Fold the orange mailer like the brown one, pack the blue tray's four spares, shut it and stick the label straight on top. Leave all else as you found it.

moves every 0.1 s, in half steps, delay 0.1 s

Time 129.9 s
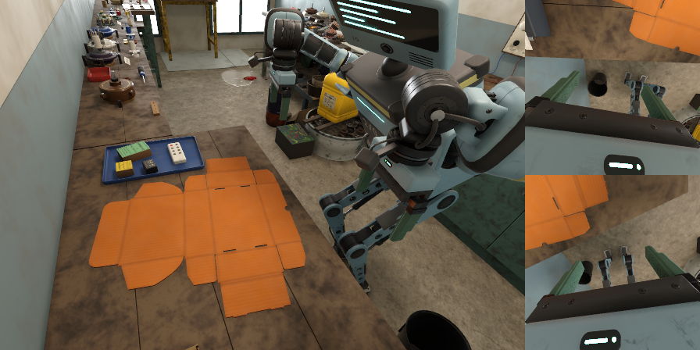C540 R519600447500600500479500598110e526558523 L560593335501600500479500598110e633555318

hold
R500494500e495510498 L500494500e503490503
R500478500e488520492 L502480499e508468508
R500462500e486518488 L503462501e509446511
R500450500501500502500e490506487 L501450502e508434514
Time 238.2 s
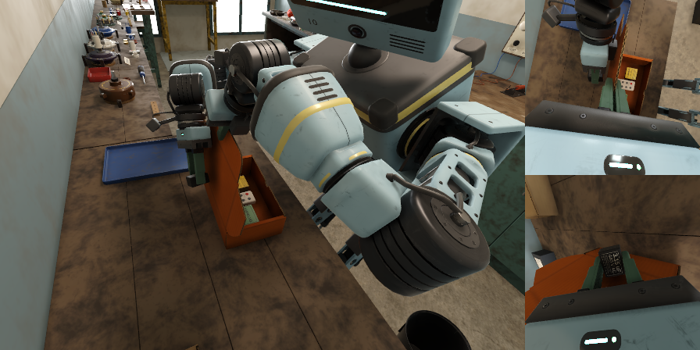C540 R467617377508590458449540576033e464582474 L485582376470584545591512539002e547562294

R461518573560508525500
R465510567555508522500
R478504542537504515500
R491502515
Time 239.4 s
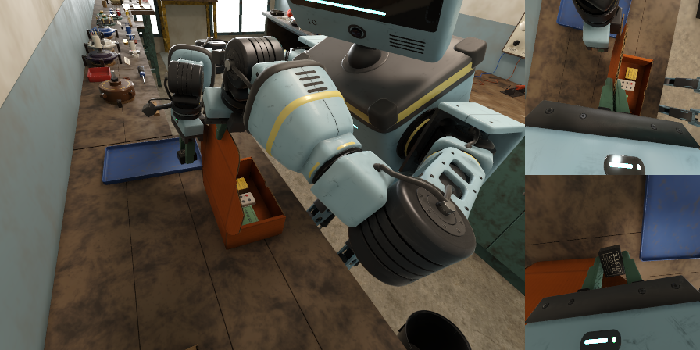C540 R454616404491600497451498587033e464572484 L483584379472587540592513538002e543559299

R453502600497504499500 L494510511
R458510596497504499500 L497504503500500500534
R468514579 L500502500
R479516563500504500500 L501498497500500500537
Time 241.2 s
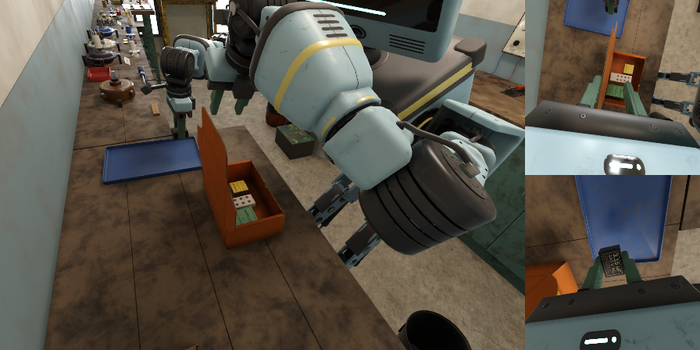C540 R443620433491600496455500589033e472576509 L486567375473589537592512537040e545550300

B474491499
L507496506 B460486498
B451483498
L504498505500500500500 B444481497
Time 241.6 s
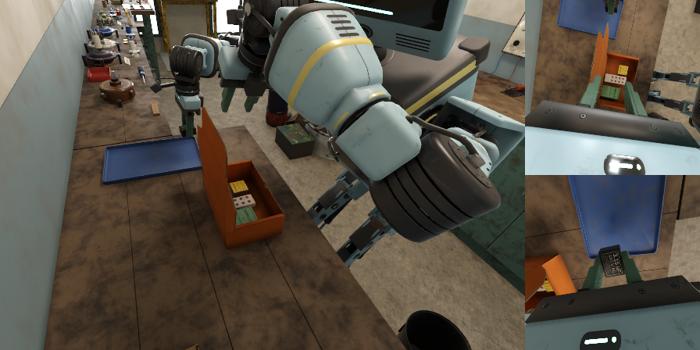C540 R452620443491600496455500589033e484576520 L495568385474589537592512537040e556550312

B443481497
B445482497
B451484498
B460486498
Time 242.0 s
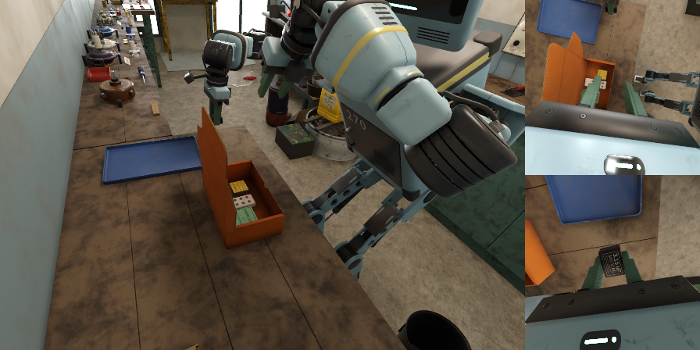C540 R471620462491599496456500590033e503576538 L514567403474589537592512536040e573550329

B472490499
B486495499
hold
hold
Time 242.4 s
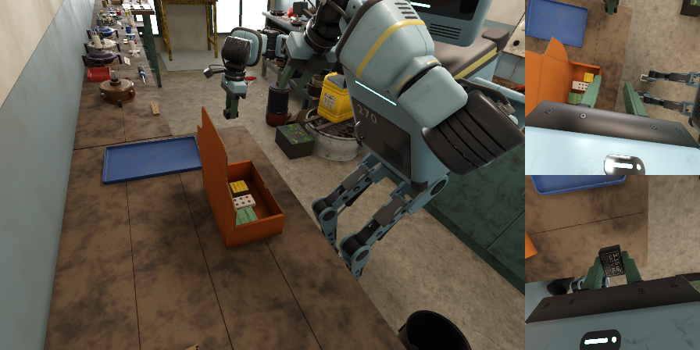C540 R480620470491599496456500590033e509576545 L522567412474589537593512536040e579550335

hold
hold
hold
hold
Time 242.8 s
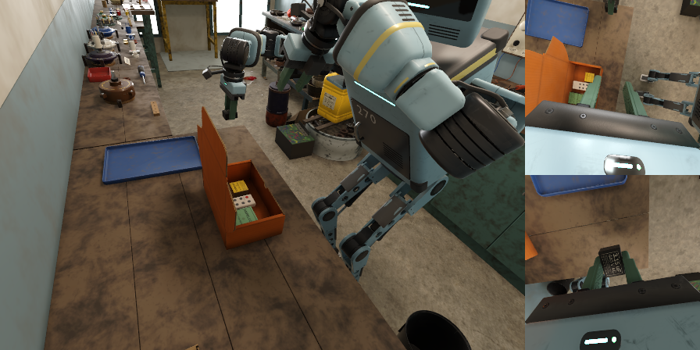C540 R479620470491600496456500590033e509576544 L521567411474589538593512536040e579550334

hold
R498496444500502500500 L501510450497500497490
R497494390499506503500 L501518400493498494500
R496492363500506504500 L501524374495498493500
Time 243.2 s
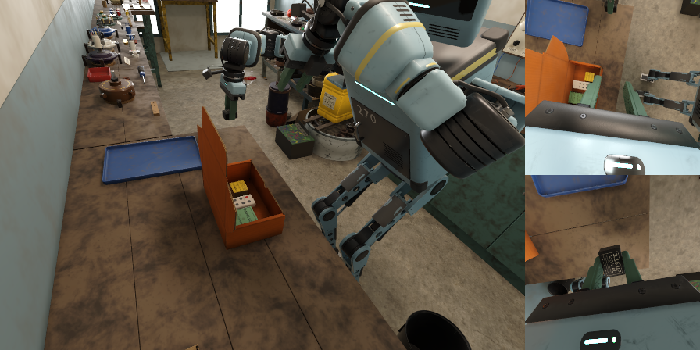C540 R479620466491600495457500590033e507576541 L521568408475590536593512536037e580551333

R496492363500508504500e470490376 L502524376493500494500e548518458
R499492368497506503500e480488374 L500522383493500494500
R501494369497506503500e490490374 L501522384492498492500
R507500367e501494374 L496526382492498492500
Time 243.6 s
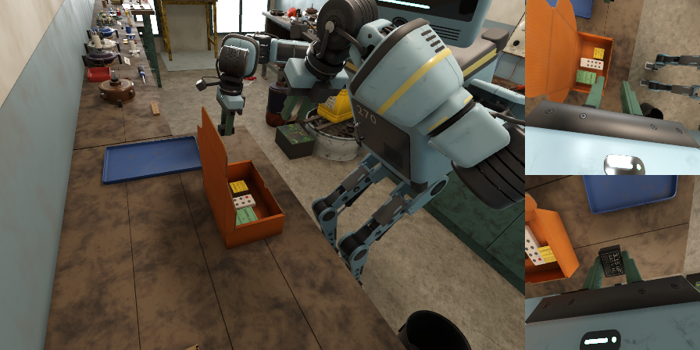C540 R478618437489599496461500592033e500574514 L522573381479592532593509536030e590556323

R513504366e512496373 L486528384491498493500
R517506369e523496373 L465530396491498493500
R517512380e531500378 L445534406491498493500
R509536409e530512411 L433538413491498493500
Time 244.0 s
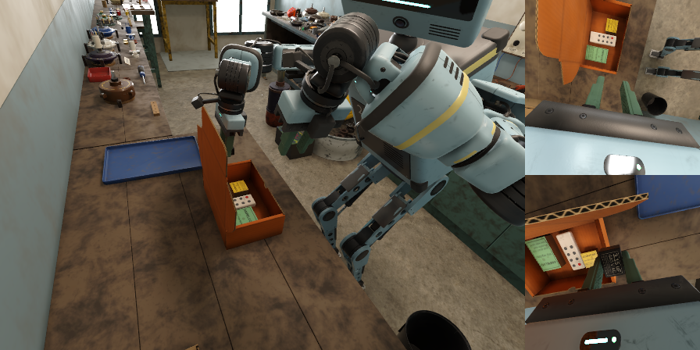C540 R481619405488599496463500593033e505573480 L517580354484595526593505537030e592559322

R499562442498500501500 L426542423491498495500
R488576471 L419544443494500496500
R486576487 L415546464
R490568496 L438534483496500502500
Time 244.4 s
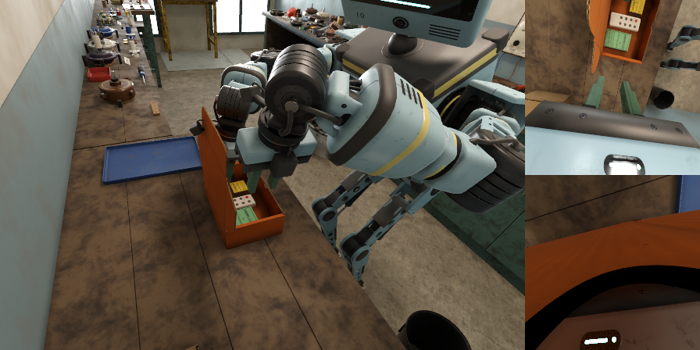C540 R481632394488599495463500593033e509580471 L501589339488597523593503537030e579560332

R495558498 L472516495
R498540501
R501524502
R500510500
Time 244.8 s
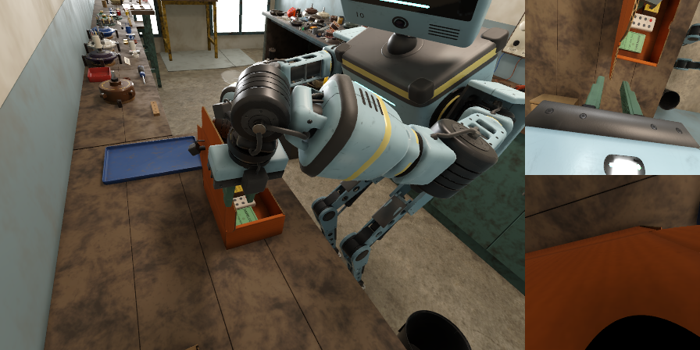C540 R480643393487599495463500593033e509585470 L495592338487597521593504537030e576560334

R500504500500500500508
R500500500
hold
hold
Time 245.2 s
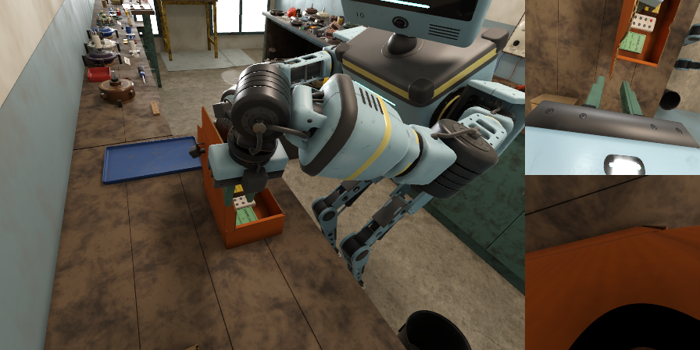C540 R480644393487599495463500593041e509586470 L495592338487597521593504537030e576560334

hold
hold
L498500501
R497500499 L497500499
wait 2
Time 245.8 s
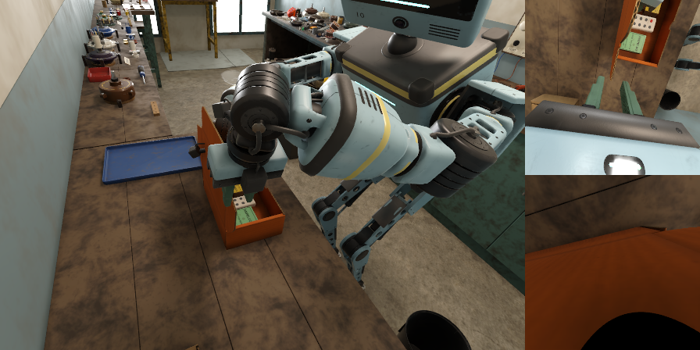C540 R480644393488599495463500593041e510586470 L495592338487597521593504537030e575560335

hold
R508442503e491466510
R515388509498498501489e483438522
R516372528494488502500 L501498502
R515392550493474503500
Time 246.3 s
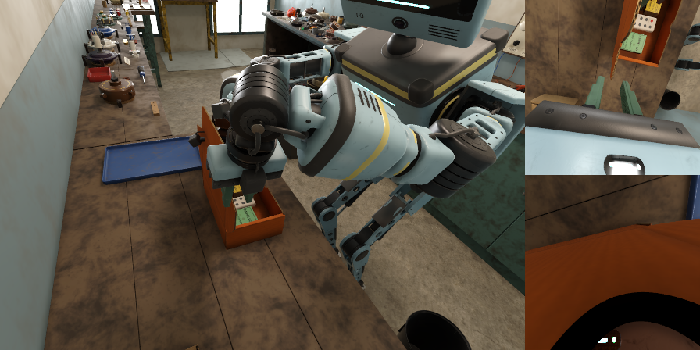C540 R482629395487599493461501592030e506576475 L495592338487597521593504537030e575560335

R503414579488454507500
R494430598482438510500
R483438598481430510500e482492647
R473442585479426511500
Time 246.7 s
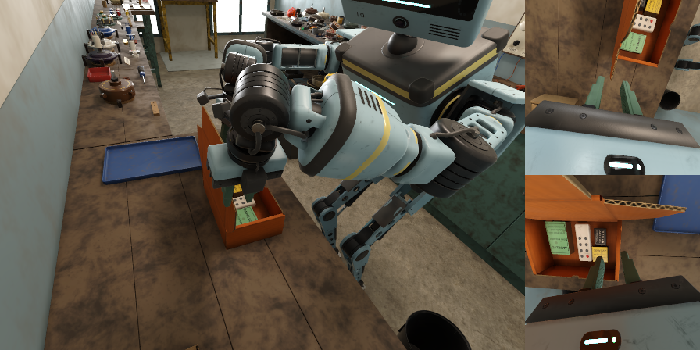C540 R482612409486597481436505576030e501573495 L495592338487597521593504537030e575560335

R458444559477424512500
R446450536478424509500
R440452523479426511500
R442454518479426511500
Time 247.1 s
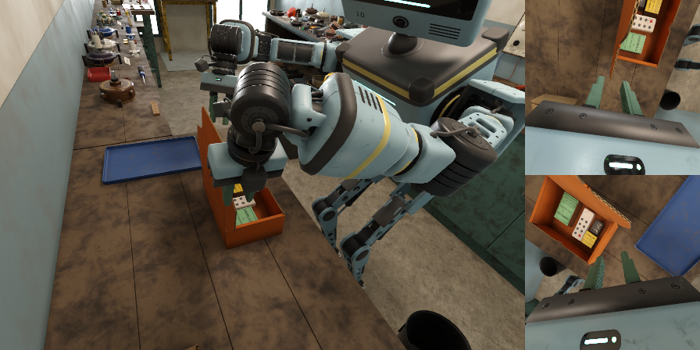C540 R472599423497590457403507523030e500573515 L495592338487597521593504537030e575560335

R448470500479430513500
R456492473479434513500
R462506462482442510500
R478504473490464507500
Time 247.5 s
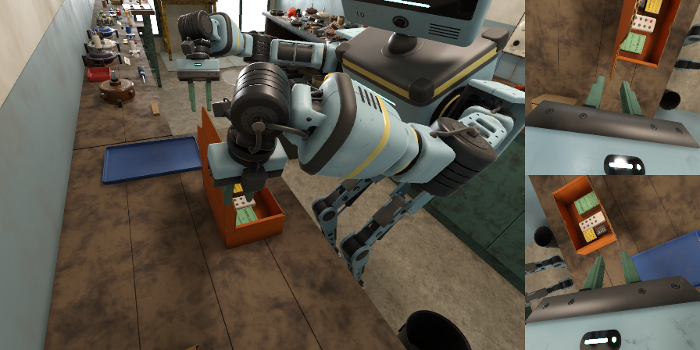C540 R461594421515583446404499473030e500574504 L495592338487597521593504537030e575560335

hold
R498500501
hold
hold
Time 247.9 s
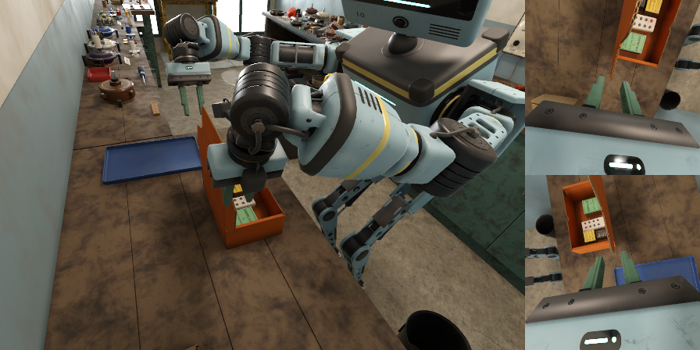C540 R460594419519582446407496463030e500574502 L495592338487597521593504537030e575560335

hold
hold
R505520487e499504498 L498520505
R510542472 L495544509
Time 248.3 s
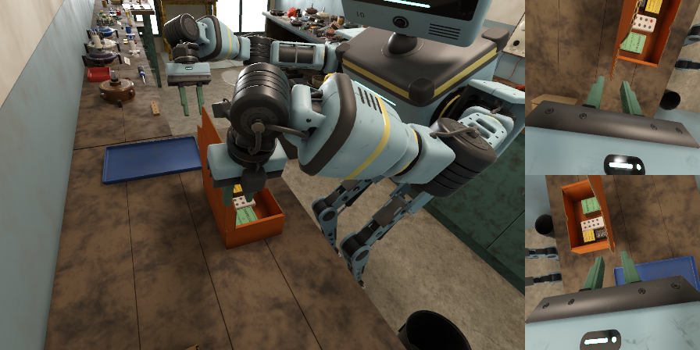C540 R460595419518582446407496463030e500574502 L495592338487597521593504537030e575561334

R510552463 L493556509
R511548465 L493548509
R510538476 L495536509
R505522487498500501495 L496524506500500500495
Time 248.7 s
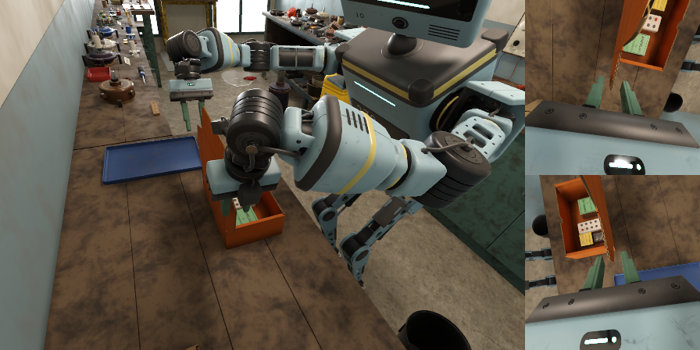C540 R462605412518582446407497463030e501579499 L493603340487597521593504537030e576567333

R502510495 Le500498500
R499502498500500500495
R500498500500500500495 L500500500500500500495
R500498500500500500495 L500500500
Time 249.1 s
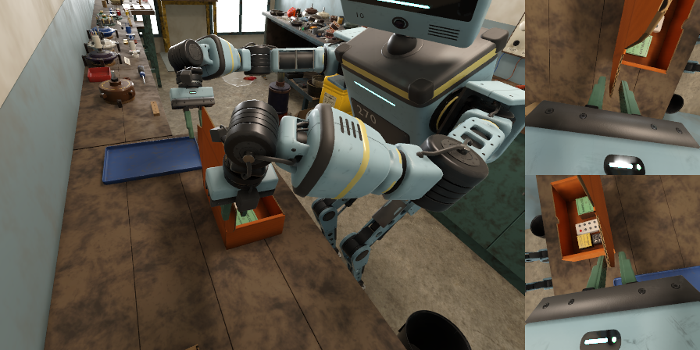C540 R462607411518582446407496463020e501580498 L493605341487597521593504537020e576567333

R500500500500500500495 L500500500500500500495
R500500500500500500495
R500500500500500500495 L500500500500500500495
R500500500500500500496
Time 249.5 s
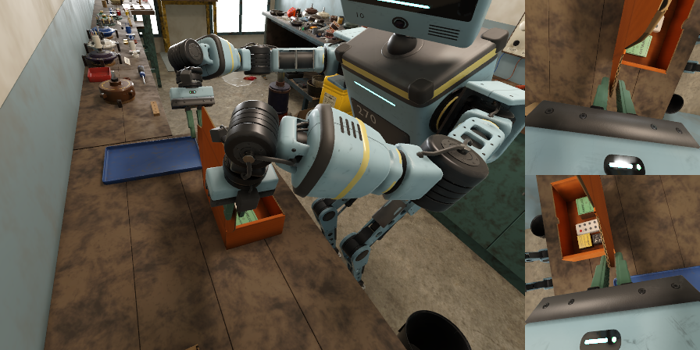C540 R462607411518582445407496463010e501580498 L493605341487597521593504537010e576567333

R500500500500500500497 L500500500500500500497
R500500500500500500497
L500500500500500500497
hold
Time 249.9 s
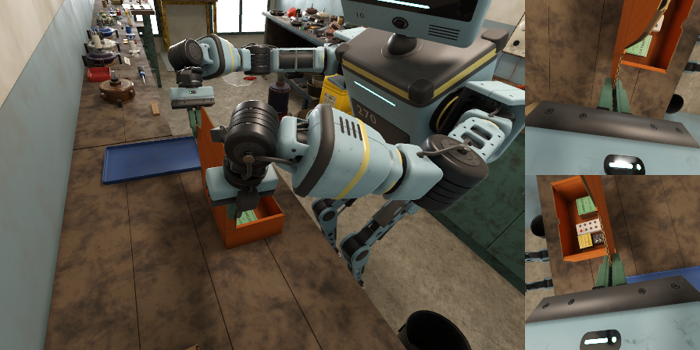C540 R462607411518582446407496463002e501580498 L493605341487597521593504537004e576567333

hold
R500500500500504500497 L503500501500496500500
R508500503498526501500 L509500505501474502500
R517502504498550501500 L515500509501450502505
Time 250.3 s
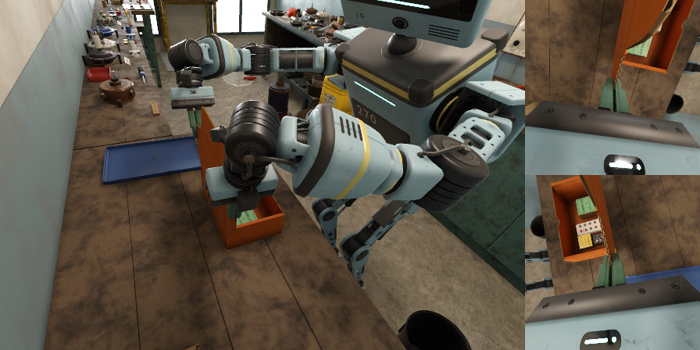C540 R462607411517582445406496466002e500581502 L493605341486597521591504540002e578567331

R526502504496562502505e501506574 L519502514502438504500
R529502503496564502500 L520502516503436503500
R529504501496564500500 L520502517503434503500
R527504497497564499500 L519502520503434503500
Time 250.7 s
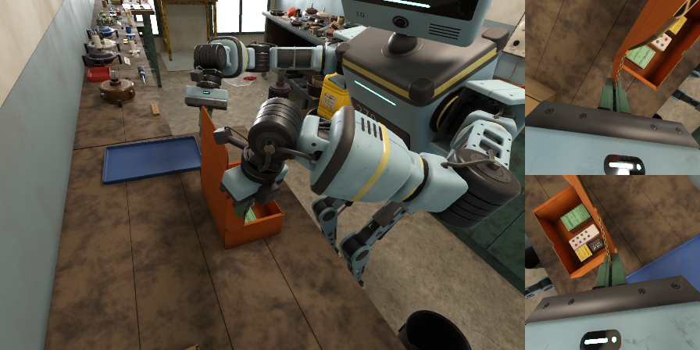C540 R468607412489580441401494511002e501582515 L497606344476596513565506576002e586568324

R526504494496566500500 L516502522504434505500e520494485
R525504492496566500500e497494482 L512502523504434505500e515488494
R524504490496566500500e497492462 L509502522504434505500
R521504487495566498500e498494449 L506502524506434504500
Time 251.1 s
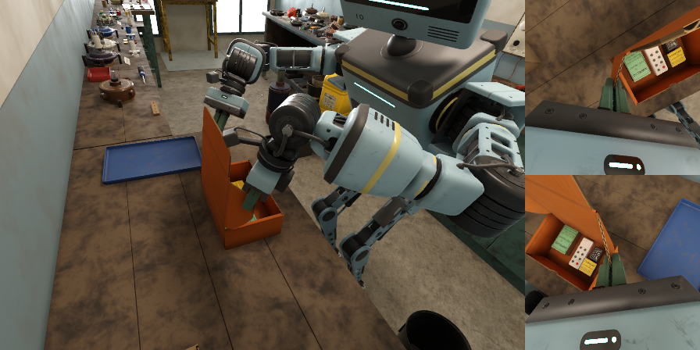C540 R474608410461577449417495555002e500581512 L501606349468595502522505597002e589567322

R520508485495568498500e499500431 L504504524506432504500
R517504484495568498500e503498419 L501500523507432506500
R514504481493566499500e508500410 L499500522507434506500
R512506482494564500500e512502415 L497502523506436508500
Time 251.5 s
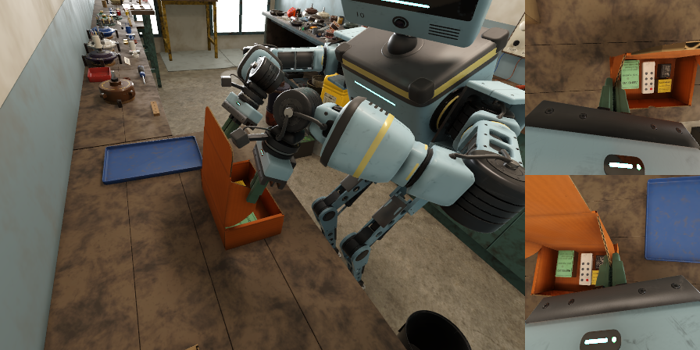C540 R478608407443575466447499585002e501581501 L501607354467594491480502598002e587566324

R514512492490542513500e508510453 L507508517499456518500
R518520506487518527500e503520492 L517516510491482530500
R519526514489502535500e500524515 L526522504487500536500
R517528515490496537500e500524520 L526524504484504535500
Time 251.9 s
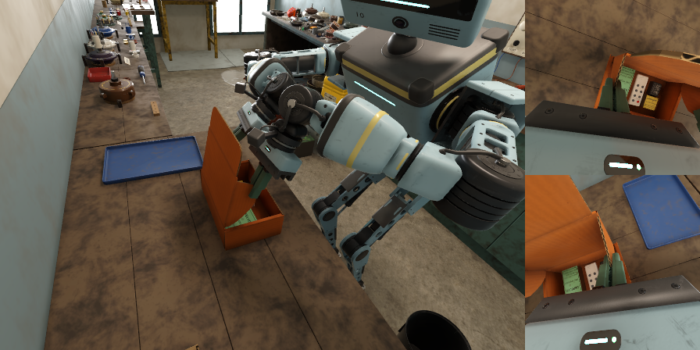C540 R482611404426563477474504596002e502584492 L503609358455587479452497588002e590568322

R514528513491494536500 L522526501482506534500
R512528512492492534500 L520526502483510531524
R508520510497496523500 L515516500489508520500
L508506503494506507500
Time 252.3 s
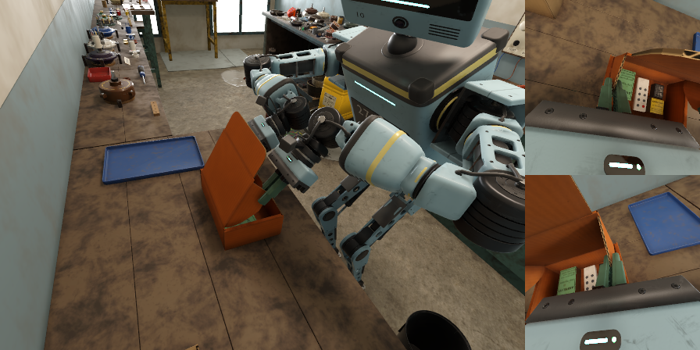C540 R485616407414540468467504594002e502589495 L508614359435571473459497591019e597573317

L508492503496506500500
L519482503497508497500
L541456500496510495500
L562434491497512493500
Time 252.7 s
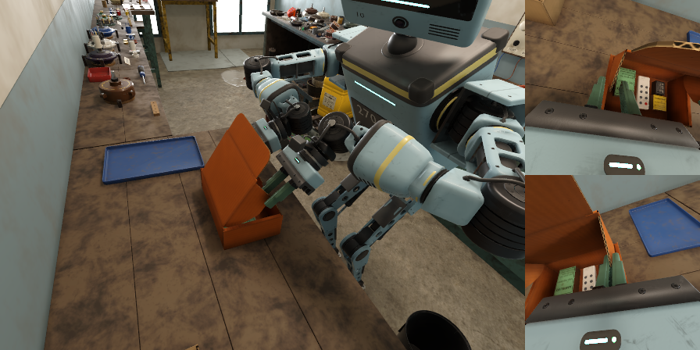C540 R485616407413539469467503594002e502589495 L511611360433570474463500593026e600571316

L561424465495522487500
L550430438491534480536
L526434439488546472500
L504436464487554469500e523464499
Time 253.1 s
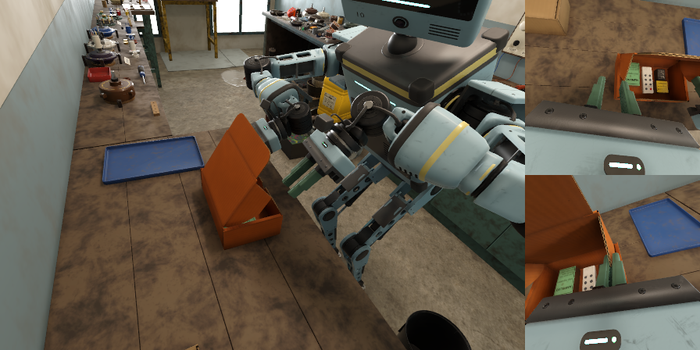C540 R485616407413539468467503594002e502589495 L523596351437576483483508598041e617564311

L484434487485562465500e478454514
L475434502484568461500
L469442513484568461500
L462450523484568463500
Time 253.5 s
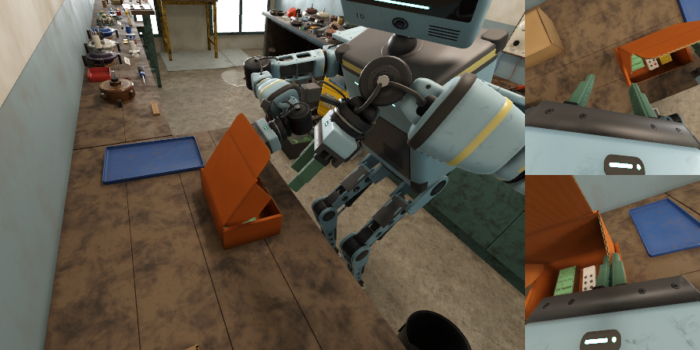C540 R486616407413539469467503594002e502589495 L519582348455589499532517593062e607555316

L445468545484568463500
L428482567484568463500
L424498578483562466500e375468609
L429508573486554471500e388476616
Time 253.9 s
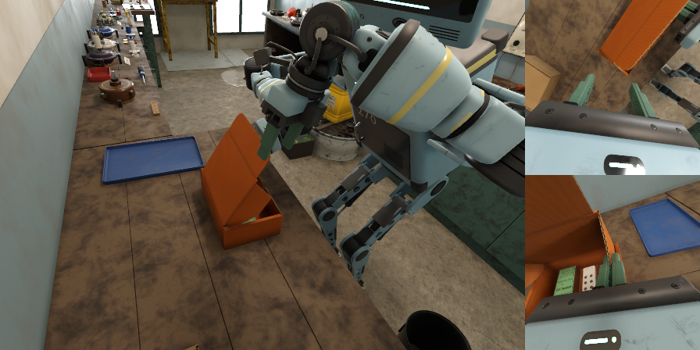C540 R486616407413539469467503594002e502589495 L509576357479598506572511568062e588549328

L432528566489542479500e406496611
L431558564491532484500
L463566552493518490500
L515556535
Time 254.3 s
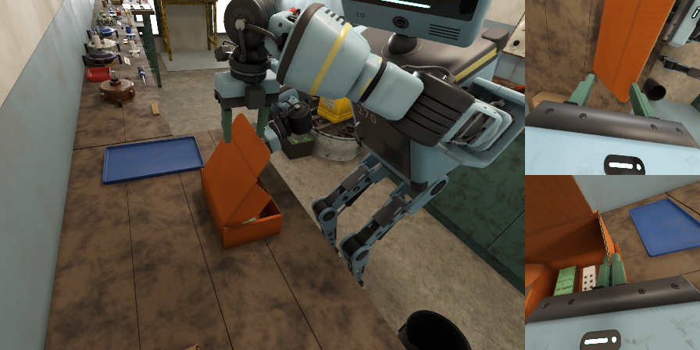C540 R486616407413539468467503594002e502589495 L493584374500600501592500538062e564549354

L542544517
L541544511
L527546508
R494498502501502497500 L518550507e511520476
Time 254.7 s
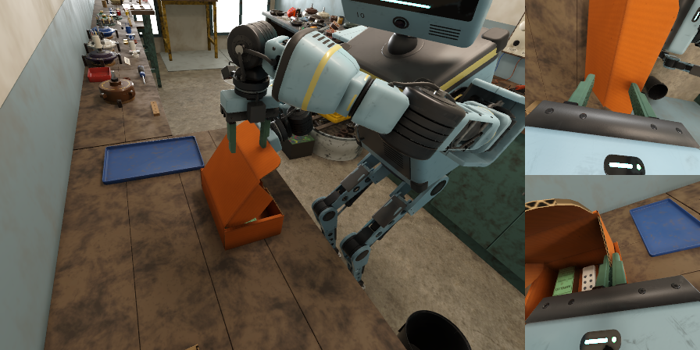C540 R486617407413538468466503594002e502589495 L500593378500600500593500538062e568554346

R494498502 L509550501e506516484
L498548494500500500497
L488544492497500503500
L481536491495500509495
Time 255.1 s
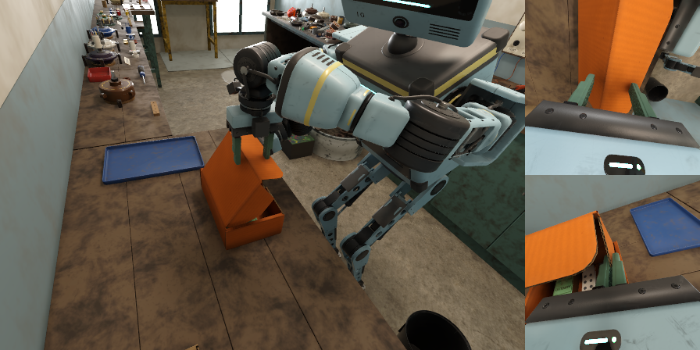C540 R486617407414539468466503594002e502589495 L500602379500600500593500537059e568557344

L480528489493500514500
L483522490493500520495
L485518489491500521500
L485516489491500521495
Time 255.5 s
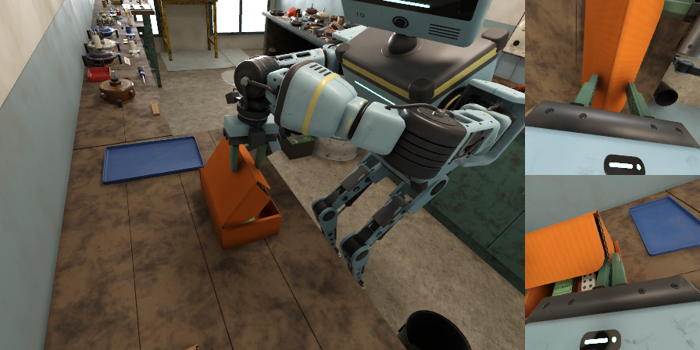C540 R485617407414540469467503594002e502589495 L497606378489599496592512537050e570559341

L487514490494500516500
L491512493497498508495
hold
L497510497500498500495
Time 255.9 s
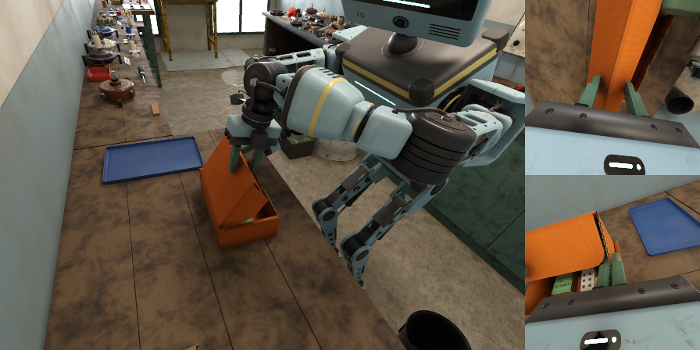C540 R485617407414540469467502594002e502589495 L495607377481598492591521536043e571559340

hold
L501510497502498499495
hold
hold
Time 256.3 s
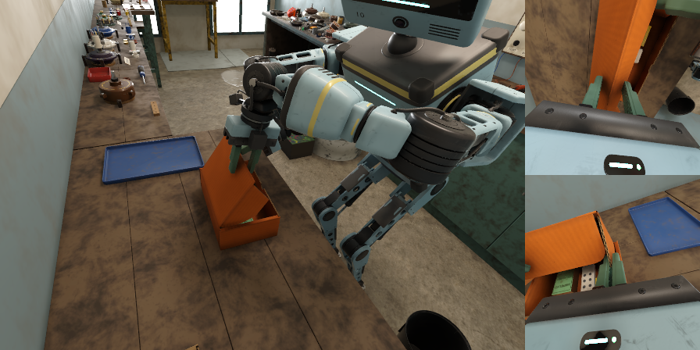C540 R485617407414540469467502594002e502589495 L495607377480598492591521536036e571559340

L502510499
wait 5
R500496500
hold
hold
R498496501498500501514
hold
hold
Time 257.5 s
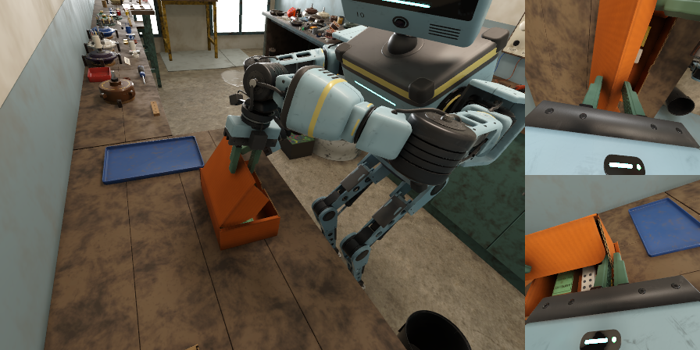C540 R485616408413539469468503595016e502589495 L495607376480598492591521536035e571559340

hold
R502500495
R501494497506498498500
R507490501509494496500
R535488516507492501500e497486508
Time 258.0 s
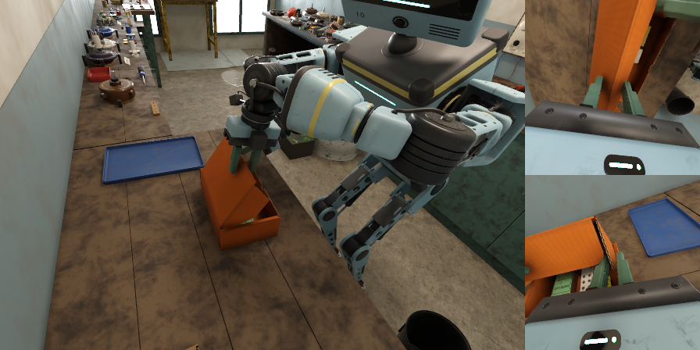C540 R485616408414541470467501594016e502588496 L495607376481598492591521536035e571559340

R556490535503490507500e497494519
R532496560e494496552
R489502572500496496484e496496582 L497512499499500503500
R471496549498496468500e497482586 L497518497495502513500
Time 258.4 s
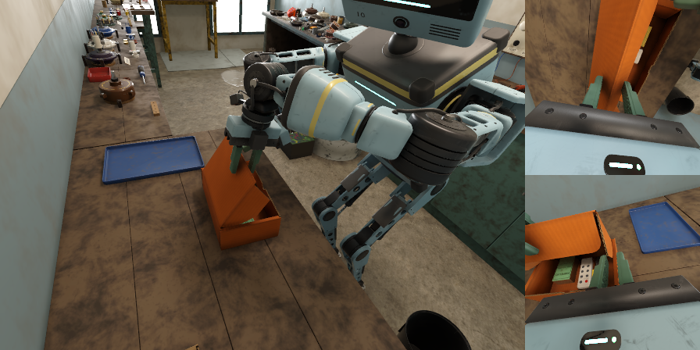C540 R491614417415540466462498592014e501586506 L495607377480598492591521536035e571559340

R477488516494492444500e500474572 L497526497489504526500
R480480500492490434500e501472560 L508534499486504539500
R481480497491488432500e504476546 L518542501484502546500
R484476498491488432500 L523546503483500548500
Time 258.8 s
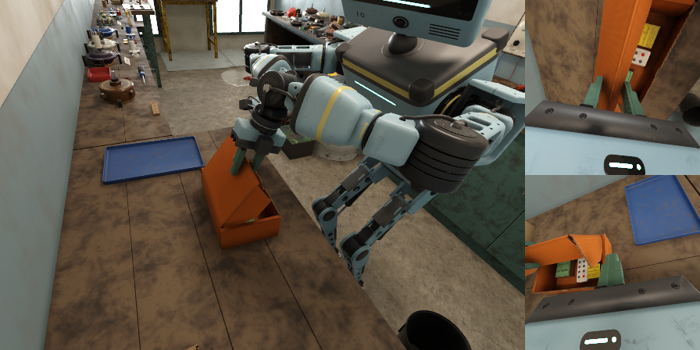C540 R487611421434563460459514590000e501582517 L496610377464592486587539531035e575560335

R486474497491488432500 L521548504483500546500
R486474497493488431500 L516546502484500544500
R491476489493490436500 L512542502487500540500e505536491
R514498446494492461500 L506536500489500531500
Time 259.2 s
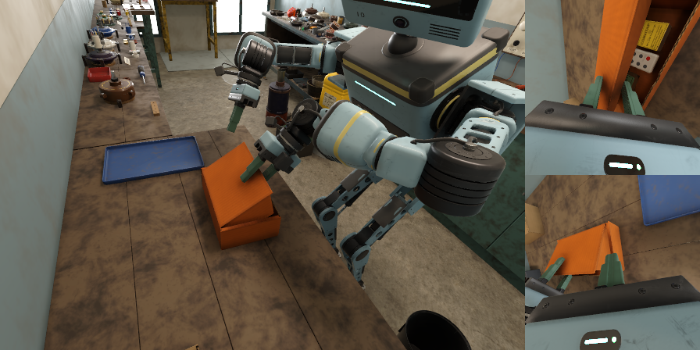C540 R483606421475584451465539585000e502579522 L500619378435572476568570524035e580567329

R533526408e492508419 L502528499492500523500
R536550405e496514419 L502516499497500512500
R524562429e501520445
R514560461e503526471
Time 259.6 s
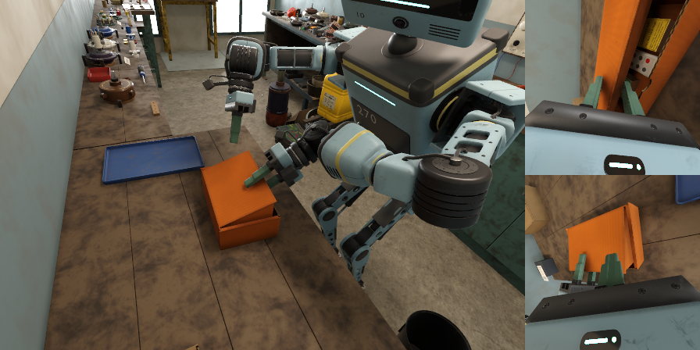C540 R488609405492586449470547583000e500581508 L501624379423557472554582519035e580572329

R506544484 L499504498499500498504
R502526495 L500502500
R502516499 L503496501
L513486505
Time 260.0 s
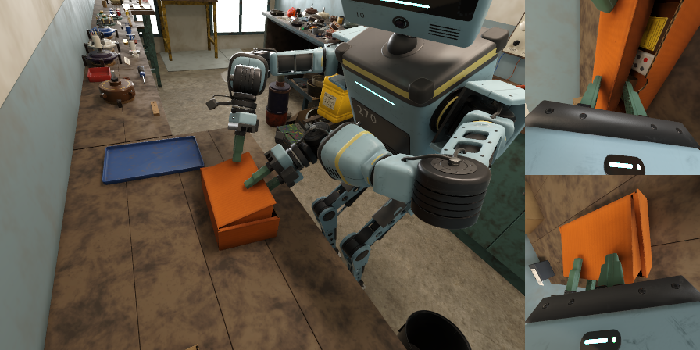C540 R490618400491585448470547583000e501586504 L502624379423558472555582519039e580572329

R501510502 L523480508
L533472510
R501508502 L540466513
R503510501 L544466516
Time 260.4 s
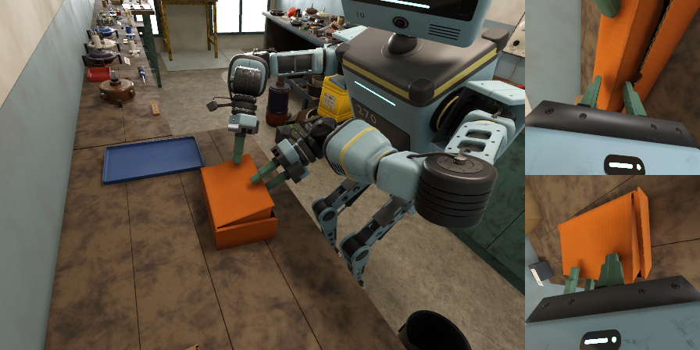C540 R490619400491585448470547583000e501586504 L506621380423558472554582519039e581570328

R503514503 L545468518
R503522503 L539474514e504480498
R503524503 L528478510e501484502
R503516503 L515490505e502488499
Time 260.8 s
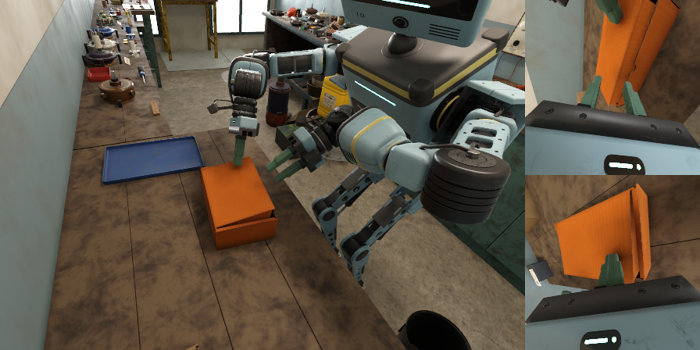C540 R490622400491585448469547583000e501587504 L515613384423557472554582519039e582566328

L505500502502500499500
hold
hold
hold
